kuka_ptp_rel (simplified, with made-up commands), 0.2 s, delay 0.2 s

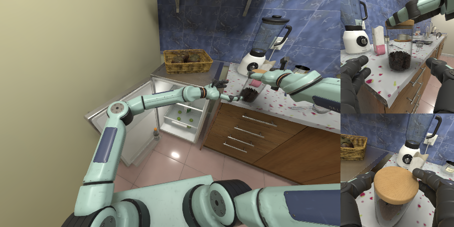R joints 1 -17 -27 120 16 -6 44, 535 -599 1032, 88 -36 -31, -34 -93 12, 86, tips 0 -59 176, 15 43 178, -15 56 178. L joints -8 80 69 80 -41 7 52, 543 -464 931, 5 -100 -6, -100 -6 5, 128, tips 0 76 177, 15 -74 178, -15 -74 178. Torso joints 247. Camera 49 -13 1333, 67 -11 -73, -16 -99 0

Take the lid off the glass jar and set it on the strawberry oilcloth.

R: PTP_REL {A1 0.15, A2 0.06, A3 0.18, A4 -0.01, A5 0.06, A6 -0.02, A7 0.00}
R: GRIP(70.4)
L: PTP_REL {A1 -5.10, A2 4.58, A3 4.15, A4 -8.64, A5 -0.79, A6 3.84, A7 -6.38}
L: GRIP(128.3)
